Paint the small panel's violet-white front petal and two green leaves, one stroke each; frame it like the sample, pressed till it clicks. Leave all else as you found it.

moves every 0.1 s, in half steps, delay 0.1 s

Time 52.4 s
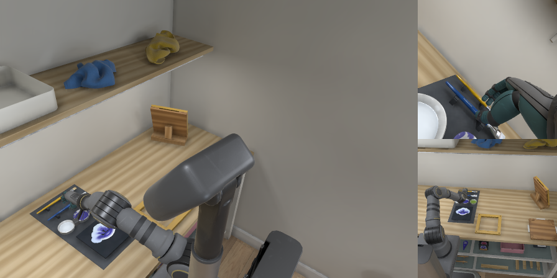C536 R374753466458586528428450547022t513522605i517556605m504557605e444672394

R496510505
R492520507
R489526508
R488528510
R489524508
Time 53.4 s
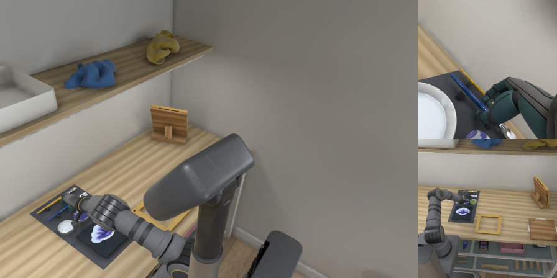C536 R371759468458586528428450547022t513522605i517556605m504557605e442679397

R502500501t500506500i500494500m500494500
Rt501509500i500491500m500491500
hold
hold
R500500500t500503500
Rt500505499i501498499m499497500
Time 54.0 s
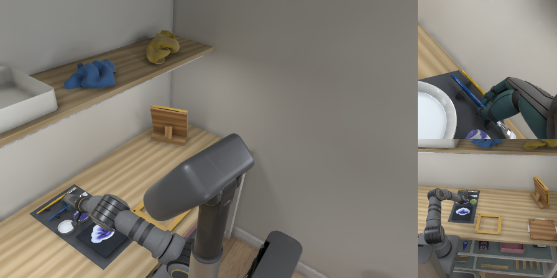C536 R371759468458586528428450547008t513529605i517549606m504549605e442679397

Rt500507498i501497499m499496500
Rt500508498i501496499m499495500
Rt500510497i500495499m500494499
Rt500510496i499495498m501494497
hold
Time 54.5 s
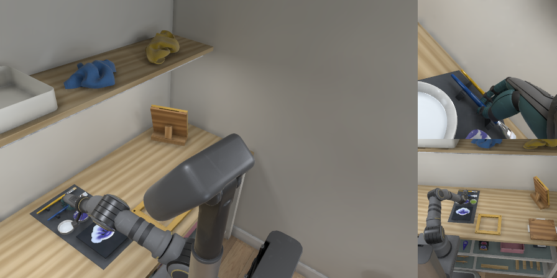C536 R371759468458586528428450547006t513530605i519548606m502548607e442679397

hold
hold
hold
R500498500494498495500
R502496501490496488500
R499496502483496476500
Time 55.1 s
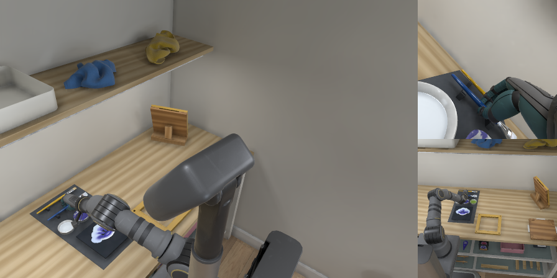C536 R371760468459587526427451547006t513530604i518548605m503548606e442679397

R499496502479496470500
R498496504481498471500
R500496504485500477500
R501500503487500480500
R502504501490500484500
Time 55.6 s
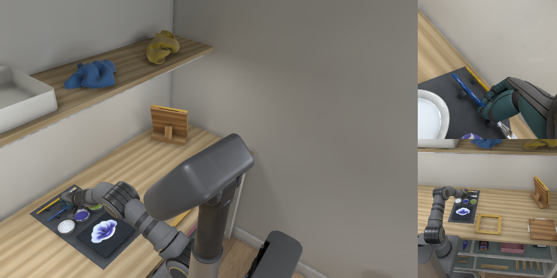C536 R371759468475596514419472551006t513530604i518548605m503548606e448674405

R500512500492500485500
R496504500493500483500t499501501i500499500m501499499e580532601
R495496506486500478500i499498500m501499498
R495480511482500473500
R496484507478498476500i500501500m500501500
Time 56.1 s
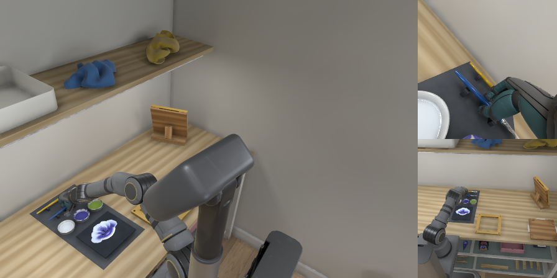C536 R371761468489599509416486553002t512532605i518547605m504547604e460677421

R498494499483498481500m500501501
hold
Rt500500499
R499500497
hold
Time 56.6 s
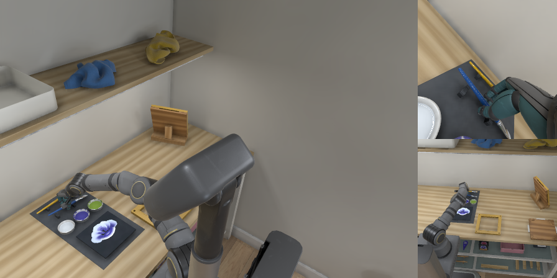C536 R371759468500600500415500553004t512531605i518548605m504548605e463686427

hold
R500500500
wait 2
R500502500
R500504500
R500508500
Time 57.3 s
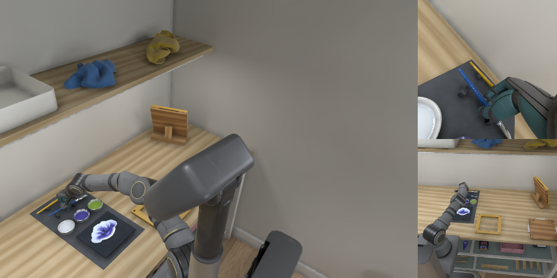C536 R371760468500600500415500553004t512531604i518548605m504548605e463686427

R502508501
R502508501
R502508501
R500506500
R500504500
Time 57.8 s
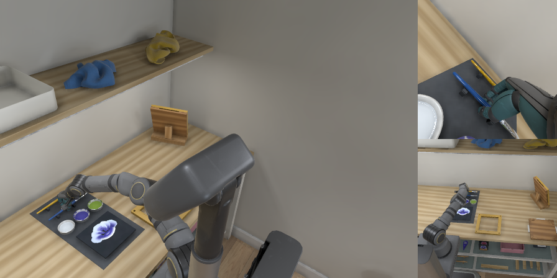C536 R371761468500600500415500553004t512531604i518548605m504548605e462687427

hold
Rm499500500
Rt500499501
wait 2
Rt499490500i500509500m500509500
Rt498482498
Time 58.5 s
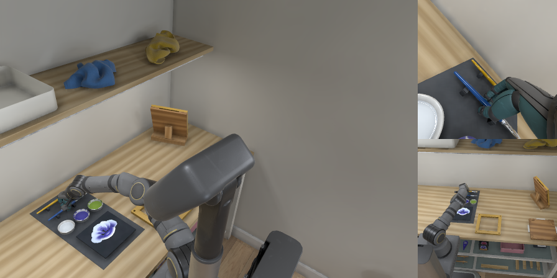C536 R371762468500600500415500553004t512532605i518548605m503548605e462687427

Rt499485497
Rt500488497
R500500500t500496500i500504501m501504501
Rt500503501i500505501m502504501
Rt500506502m502504501
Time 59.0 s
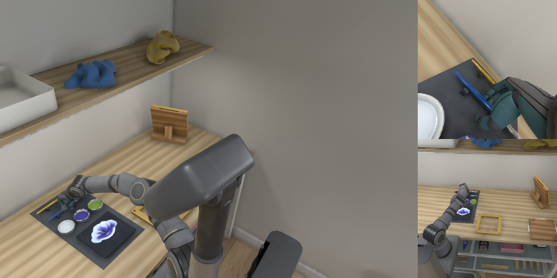C536 R371762468500600500415500553027t511516602i518556605m503556605e462687427

Rt500507501i499505501m501503501
Ri499503501m500501501
Ri500501501m498500501
Ri500499501m497498501
Ri501497500m497496500
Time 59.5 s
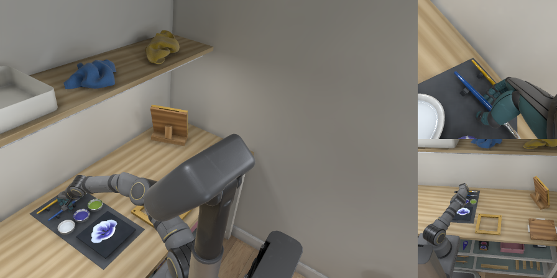C536 R371762468499600500415500553023t511522604i517559606m504558606e462687427

Ri501496499m498495499
Ri502496498m500496498
Ri501496497m501497497
R500498500i501498498m503500498
R499494502t500500501i499501500m502503500
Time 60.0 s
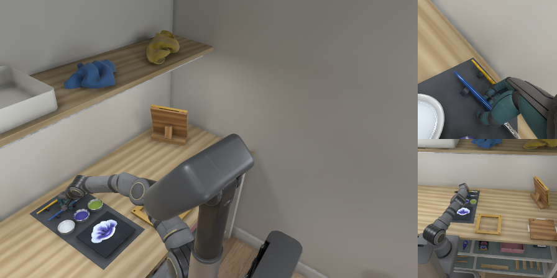C536 R371762468500600500415500553018t511523604i519554604m502553604e462687427

R499488502i499503502m501504502
R501486503500502500500i499503502
R501486503
Ri500501500
hold
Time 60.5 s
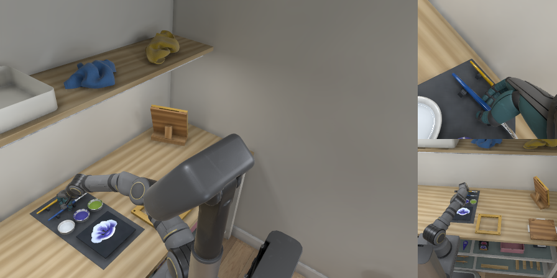C536 R371760468500600500415500553021t511523605i518556605m504557605e462687427

hold
R500498500
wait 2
R500498500
R500496500
R500496500502502501500
hold
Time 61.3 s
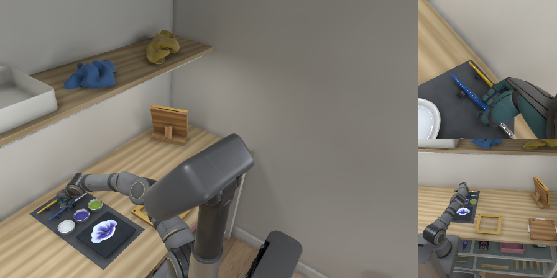C536 R371759468500600500416500554021t511523605i518557605m504557605e462686427

hold
hold
hold
Rt501508500i500491500m500491500
hold
hold
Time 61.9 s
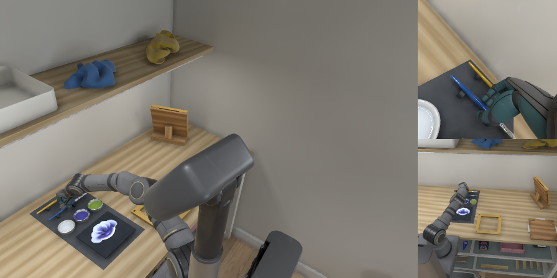C536 R371759468499600500416499554015t511525605i518553606m504553606e462686426

hold
Rt500505499i500498500m500497499
Rt500507498i499497499m499496499
Rt501509497i499496499m499495498
Rt501510496m499494498
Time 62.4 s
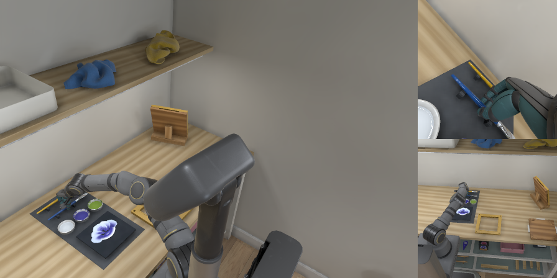C536 R371759468499600500416499554007t512529605i518549606m503549606e462686426

Rt502511496i500495499m500494498
Rt502513495i500495498m501494497
hold
hold
R502496501
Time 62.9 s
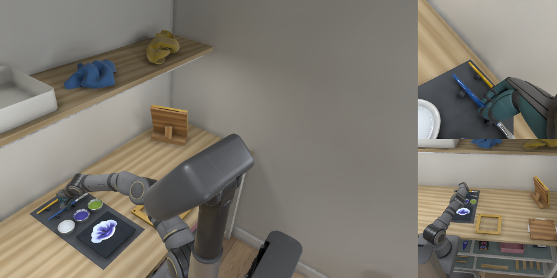C536 R371759468499600500416499554005t512530604i518548605m503548605e462686426

R500490500
R500484500505500504500
R501480498508500511500
R504486497517498519500t499501501i500498500m501500500
R505498494521498526500t499502501m502500500
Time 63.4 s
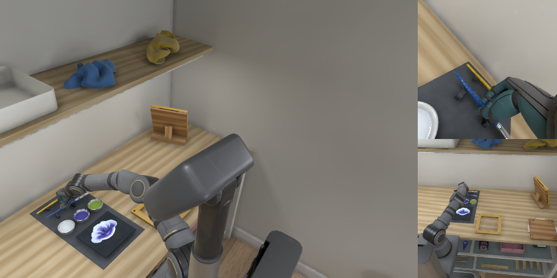C536 R371757468496600503416495554005t513530604i518549605m503548605e463683426

R511518487515496523500i500496499e443438421
R509506491511498519500t500505500i500496499m502499500e417450391
R506490501508500515500t500508498i500495498m501498499e418470389
R504478506511500514500t501508497m499496499
R504482506511500514500
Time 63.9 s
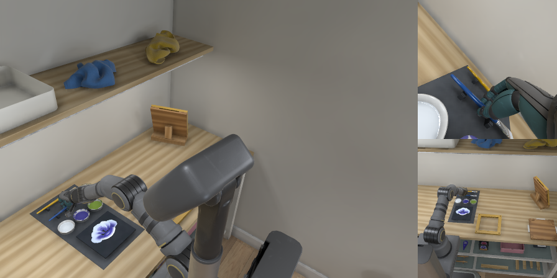C536 R372758467481597513417477551006t512529606i518548605m505549606e453672411

R502488505511500514500t500502498i500501500m498498499
R503496504513500515500t501504497i499501500m498497498
R504500500516500521500t501505497
R504500500523500527500t501507497i499499500m499497498
R506496501521500526500t501509497i500497499m500497498
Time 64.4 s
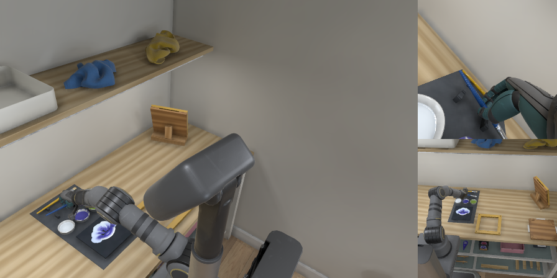C536 R372756467469593521421463548007t512530604i517550606m502548605e445673399

R504496502516500521500t501509499i500494499m501497499
R504496502
hold
hold
hold
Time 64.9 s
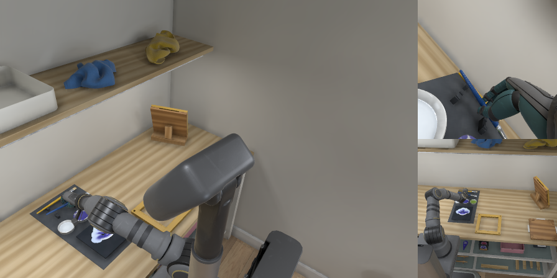C536 R372756468459587528425450544005t513531605i517549606m503548605e441677394

R499502502502498496500
R497506501505496494500
R495510502508494488500
R493514501510492485500
R495516502509492486500
R496516500507492490500
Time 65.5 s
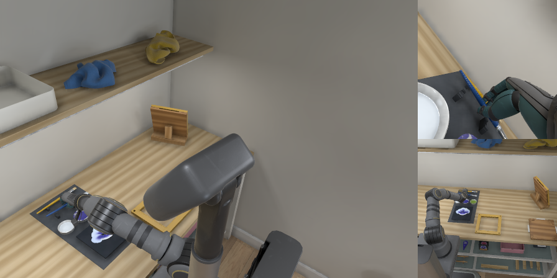C536 R371757468463588531422453540005t513531605i517549606m503548605e441678393

R500514500
R500512500502498496500
hold
R500506500
R500504500
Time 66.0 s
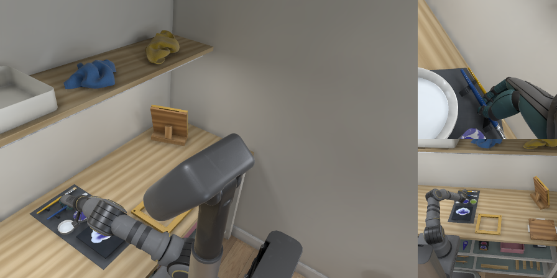C536 R371760468466588532418455536005t513531605i517549606m503548605e440681394

hold
hold
Rt499496501i500502500m501502501
hold
Rt499495501
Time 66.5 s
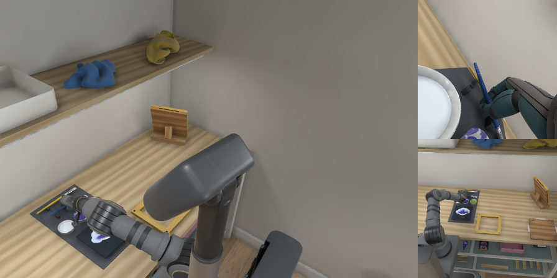C536 R371761468466588532418456536000t513536603i517546605m503545604e440681394

Rm500501500
hold
hold
hold
hold
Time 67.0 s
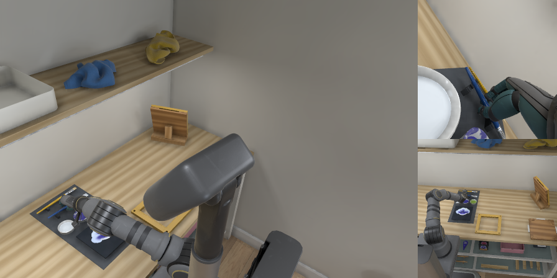C536 R371761468466588532418456536004t512531605i517548605m504548605e440681394

Rt500496500i500502500m500501500
Rt499492500
hold
Rt499493500
Rt500490500
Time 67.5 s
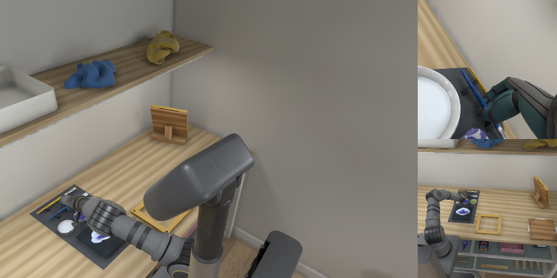C536 R371761468466588532418455536010t512527604i517550605m504549605e440681394

Rt500488500
Rt500487500
Rt501488501
hold
Rt503496502
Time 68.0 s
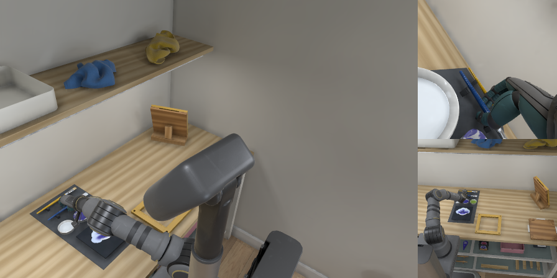C536 R370760468466588532418455536016t511521603i517550605m504549605e440681394

Rt504502502
Rt505508502
Rt506510501
hold
Rt504504500
Rt496493499i500505500m500506500
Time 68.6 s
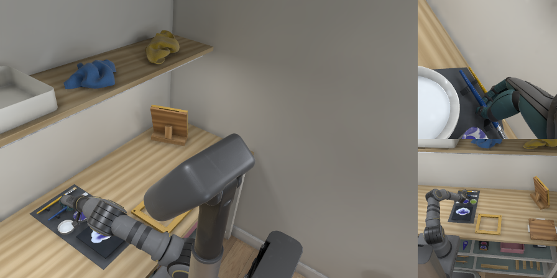C536 R371760468467588532418456536007t516530605i517550605m504549605e440681394

R502498501t495489499i500507500m500508500
R502492501t494488499
R504486502t495489499
R502478501
R500468500499500502500t500499500
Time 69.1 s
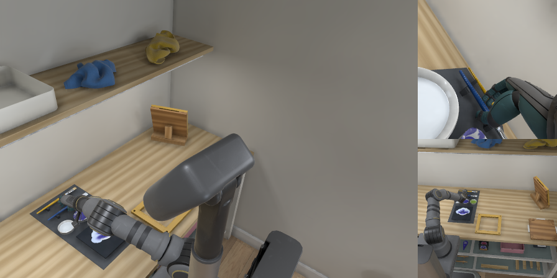C536 R371760468466588532418456536023t512520604i517557605m503557605e441680394

R493462505496502503500t502503501
R481464515492506507500t502504501
R465472525488508510500t502503501
R455486534485510513500
R453498533485508513500
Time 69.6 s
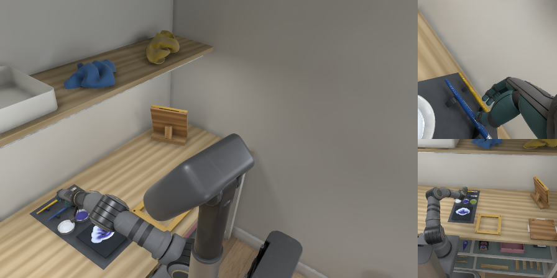C536 R368753469464588530420454540023t512521604i517557605m503557605e442677396

R462502528488508510500
R474504521492506507500
hold
hold
hold
